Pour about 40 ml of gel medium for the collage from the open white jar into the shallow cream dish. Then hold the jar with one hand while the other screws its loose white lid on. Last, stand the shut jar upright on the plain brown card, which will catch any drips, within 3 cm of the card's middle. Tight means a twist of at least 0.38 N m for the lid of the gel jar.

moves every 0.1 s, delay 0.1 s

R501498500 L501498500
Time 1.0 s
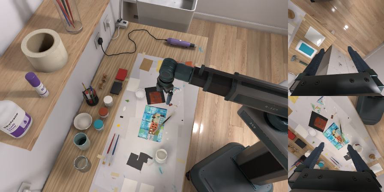C561 R524743384500600501551501414080e549680375 L528743173500600500551500414080e551680186

R500498502500503500500 L502498504502500501500
R497498505500509500500 L504498512506500503500
R494498509500516500500 L507497521511501504500
R492498512500522500500 L509495530514501506500
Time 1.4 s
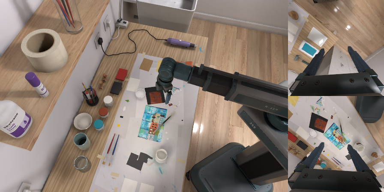C561 R522743386500600501540500408080e547680376 L529742178497600508550508414080e554680186

R491498514500525500500 L510492536516501507500
R490498514500526500500 L511489538517501507500
R490498514500527500500 L510487536517501507500
R490498514500527500500 L510485536517501507500
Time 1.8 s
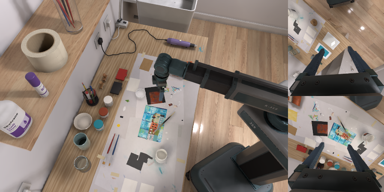C561 R518743391500600500504500400080e542680382 L533739193487594531547533418080e563680187

R490498515500527500500 L510483536517502507500
R490498515501526500500 L510481537516502507500
R490498514501526500500 L511479536516501508500
R491498514500526501500 L511477535516501507500
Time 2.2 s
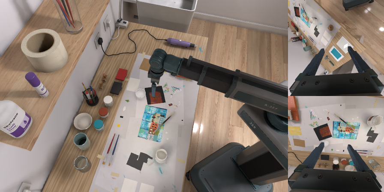C561 R513743397501600501466501406080e537680387 L537732208479583551541555427080e572680189

R491498515500527501500 L511476535516502507500
R490498515500527500500 L511475535515502507500
R490499514500527500500 L512474534515502507500
R490498514500526500500 L512472534515502507500
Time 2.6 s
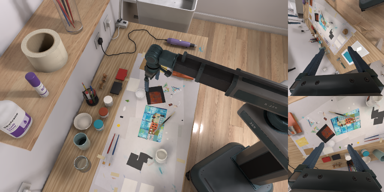C561 R509743403500600500433500426080e532680393 L541723222473568568533573440080e580680193

R491498514500526500500 L512471534515502507500
R490498515500526500500 L512471534514502507500
R490498515500527500500 L512470533514502507500
R490498514501527500500 L513469532514503507500
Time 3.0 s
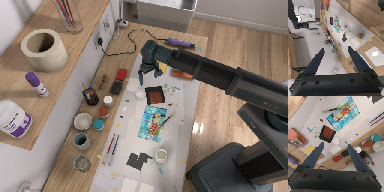C561 R504743410501600500410500456080e527680398 L545711237469550581523587456080e587680199

R491498514501527500500 L513469532514503506500
R491498514500526501500 L513469532514503506500
R490498515500526501500 L514468532514503507500
R490498515500527500500 L514467532514503507500
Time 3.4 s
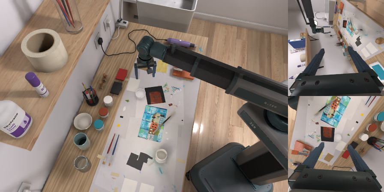C561 R500743416500600500400500493080e523680404 L550699250469530590513595473080e592680207

R490498514500526500500 L513468530513503506500
R491498513500524500500 L513470528512503506500
R493498511500522500500 L512473525511502505500
R494498510500519500500 L511476522510502504500
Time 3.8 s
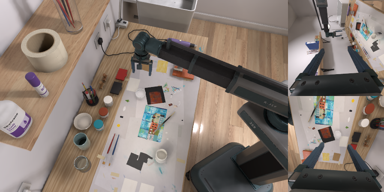C561 R495743421500600500404500529080e518680409 L555687262471512595505599489080e596680215

R495498508500515500500 L509480518508502504500
R496498506501512500500 L507483513507502503500
R498498504501509500500 L506487509505501502500
R499498502500506501500 L505492506
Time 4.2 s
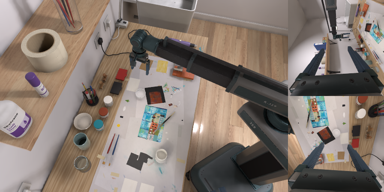C561 R493743424501600500411500546080e515680411 L557681268473501596501600499080e598680219

R500498502 L503495503501500501500
hold
hold
hold
L502499499500500500500
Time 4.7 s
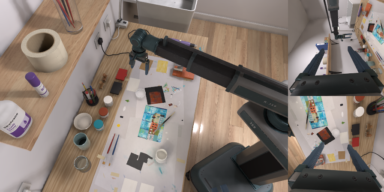C561 R493743425500600500412500548080e516680412 L558680269473500596500600500080e598680220

hold
L503498499
L504498499
hold
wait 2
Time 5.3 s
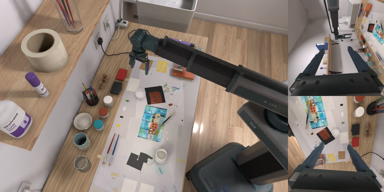C561 R493743425500600500412500548080e515680412 L558680269473500596500600500080e599680220

R502499499 L501500499
R502502499e499504499 L501503499e499504500
R501507499e499509500 L502507500e499509500
R501513500e499514500 L502513500e500514500
R501518500e499519500 L502518500e500519500
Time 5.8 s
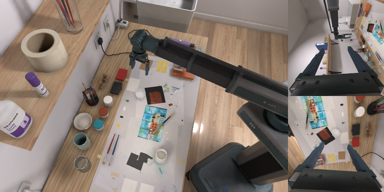C561 R493745425500600500412500548080e516683412 L558682269473500596500600500080e599683220

R501522500e499522500 L501522499e499522500
R501526500e499523500 L501526499e499523500
R501528500e499523500 L501529499e499523500
R502528499e500523500 L502527500e500523500
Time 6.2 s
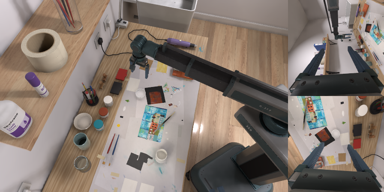C561 R493755425500600500412500548080e515693412 L558692269473501596500600499080e599693220

R502528499e500523499 L502524500e500523500
R501527499e499523500 L502523500e500523500
R501528500e499523500 L502525499e499523500
R501528500e499523500 L502525499e499523500
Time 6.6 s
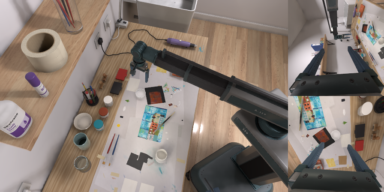C561 R493765425500600500412500548080e515703412 L558703269473501596500600499080e599703220

R502528500e499523500 L501524499e499523500
R501528500e499523500 L501524500e499523500
R501527500e499523500 L501524500e499523500
R501529500e499523500 L502525500e500523500
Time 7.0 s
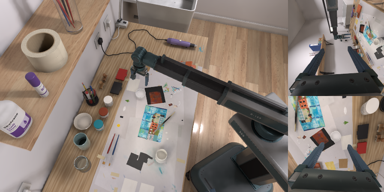C561 R493775425500600500412500548080e515713412 L558713269473502596500600499080e599713220

R501528499e500523500 L502524499e500523500
R501528499e499523500 L502524499e500523500
R501528499e499523500 L501524499e499523500
R501528500e500523500 L501524500e499523500
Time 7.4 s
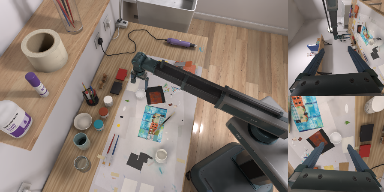C561 R493785425500600500412500548080e515723412 L558723269473502596500600499080e599723220

R501528500e499523500 L501524500e499523500
R501528500e500523500 L502524500e500523500
R502527500e500523500 L502524499e500523500
R502525500e500523500 L502521499e500523500
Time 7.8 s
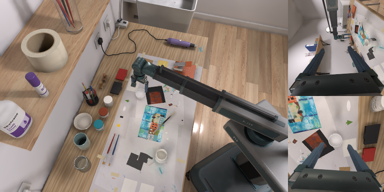C561 R493795425500600500412500548080e516733412 L558733269473501596500600499080e599733220

R501520500e499522500 L501517499e499522500
R501514499e499516500 L501511500e499516500
R501506499e499508499 L501505500e499508500
hold
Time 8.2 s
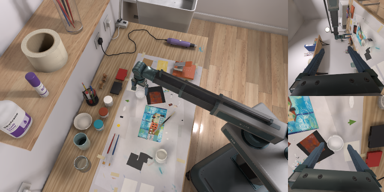C561 R493802425500600500412500548080e516740412 L558740269473500596500600500080e599740220

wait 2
R501498500
hold
R502498501
R503498503500501500500
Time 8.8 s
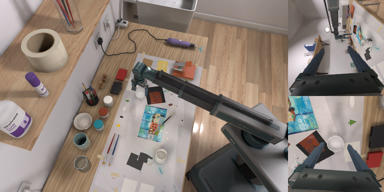C561 R493802425500600500412500548080e516740412 L558740269473500596500600500080e599740220

R503498504
hold
hold
hold
